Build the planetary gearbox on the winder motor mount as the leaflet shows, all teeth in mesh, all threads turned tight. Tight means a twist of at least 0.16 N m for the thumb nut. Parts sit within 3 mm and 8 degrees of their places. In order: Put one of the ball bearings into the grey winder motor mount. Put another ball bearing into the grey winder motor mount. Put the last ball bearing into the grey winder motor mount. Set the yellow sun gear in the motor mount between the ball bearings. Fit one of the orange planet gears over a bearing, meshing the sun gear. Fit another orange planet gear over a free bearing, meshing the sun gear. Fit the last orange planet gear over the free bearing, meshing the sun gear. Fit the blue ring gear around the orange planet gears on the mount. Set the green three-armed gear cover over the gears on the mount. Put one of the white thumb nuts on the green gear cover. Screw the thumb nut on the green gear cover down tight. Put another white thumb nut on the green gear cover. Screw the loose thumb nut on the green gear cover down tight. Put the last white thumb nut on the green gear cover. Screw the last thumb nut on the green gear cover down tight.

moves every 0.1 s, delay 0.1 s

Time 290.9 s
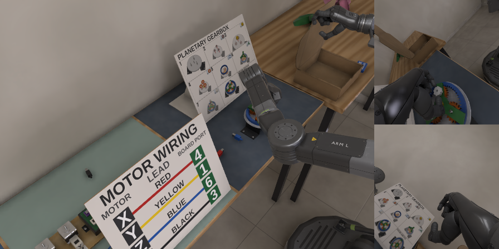C546 R616653518436567537435427521020t517523607i517571608m507544574r490541566l479539559e737652518 L580720485500600501418500442016t517475606i517431608m507457574r490460565l478461559e570668398

Lr500499501
Li500498500
Lt500501500
L500497499
L500495499
L500490499t500502500i500498499
L499484498500499500500
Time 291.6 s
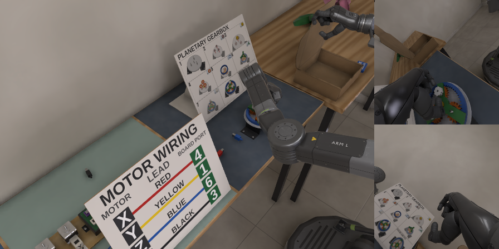C546 R616653518436567537435427521020t517523607i517571608m507544574r490541566l479539559e737652518 L580719486500600501418500442019t517477606i517429608m507456574r490460566l478461559e570668398

L496479497500496500500
L492479496500492500500
L488484496500487500500
L484489495500483500500
L481493494500481500500e490496482
